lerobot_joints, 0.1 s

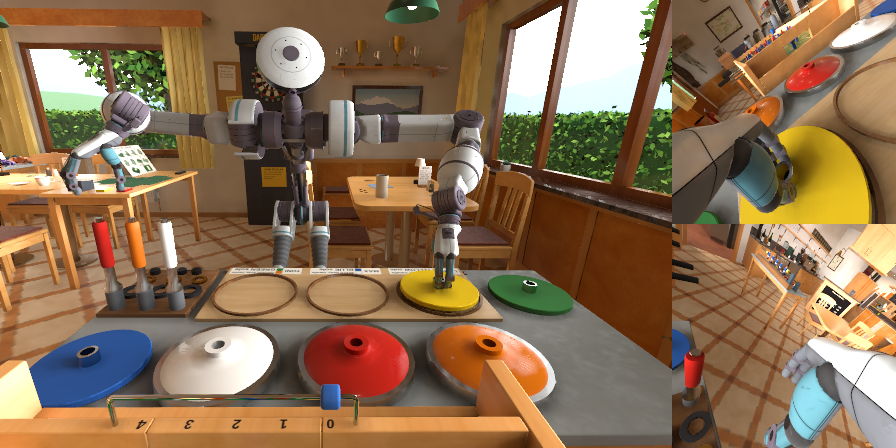R joints 99 101 -63 136 -119 92 -91, 490 -543 325, 0 0 -100, 58 -82 0, 84, tips 21 6 153, 30 110 154, 6 110 154. L joints 28 94 -29 119 51 -29 40, 569 483 60, 0 0 -100, -98 18 0, 27, tips 22 -32 153, 30 -83 155, 6 -78 154. Torso joints 406. Base. Camera 1447 151 505, -96 2 -29, 1 100 1
{"right_j1.pos": 99.5, "right_j2.pos": 101.4, "right_j3.pos": -62.8, "right_j4.pos": 135.6, "right_j5.pos": -119.2, "right_j6.pos": 92.1, "right_j7.pos": -91.4, "right_grip.pos": 70, "right_thumb_x.pos": 21.4, "right_thumb_y.pos": 5.9, "right_thumb_z.pos": 153.1, "right_index_x.pos": 29.8, "right_index_y.pos": 110.0, "right_index_z.pos": 154.3, "right_middle_x.pos": 5.9, "right_middle_y.pos": 109.9, "right_middle_z.pos": 154.4, "left_j1.pos": 28.0, "left_j2.pos": 93.9, "left_j3.pos": -29.0, "left_j4.pos": 118.7, "left_j5.pos": 51.5, "left_j6.pos": -28.9, "left_j7.pos": 40.0, "left_grip.pos": 23, "left_thumb_x.pos": 21.9, "left_thumb_y.pos": -32.3, "left_thumb_z.pos": 153.4, "left_index_x.pos": 30.0, "left_index_y.pos": -82.7, "left_index_z.pos": 155.3, "left_middle_x.pos": 5.5, "left_middle_y.pos": -77.7, "left_middle_z.pos": 153.8, "t1.pos": 406.0, "forward.pos": 0.0, "left.pos": 0.0, "turn_left.pos": 0.0}

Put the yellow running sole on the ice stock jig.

{"right_j1.pos": 99.5, "right_j2.pos": 101.5, "right_j3.pos": -62.9, "right_j4.pos": 135.6, "right_j5.pos": -119.2, "right_j6.pos": 91.9, "right_j7.pos": -91.4, "right_grip.pos": 70, "right_thumb_x.pos": 21.6, "right_thumb_y.pos": 6.0, "right_thumb_z.pos": 153.7, "right_index_x.pos": 29.8, "right_index_y.pos": 110.1, "right_index_z.pos": 154.1, "right_middle_x.pos": 5.9, "right_middle_y.pos": 110.1, "right_middle_z.pos": 154.5, "left_j1.pos": 27.9, "left_j2.pos": 93.2, "left_j3.pos": -29.0, "left_j4.pos": 118.4, "left_j5.pos": 51.0, "left_j6.pos": -29.0, "left_j7.pos": 39.8, "left_grip.pos": 12, "left_thumb_x.pos": 22.4, "left_thumb_y.pos": -35.3, "left_thumb_z.pos": 152.9, "left_index_x.pos": 30.0, "left_index_y.pos": -80.2, "left_index_z.pos": 154.8, "left_middle_x.pos": 5.5, "left_middle_y.pos": -77.7, "left_middle_z.pos": 153.8, "t1.pos": 406.1, "forward.pos": 0.1, "left.pos": 0.0, "turn_left.pos": 0.0}
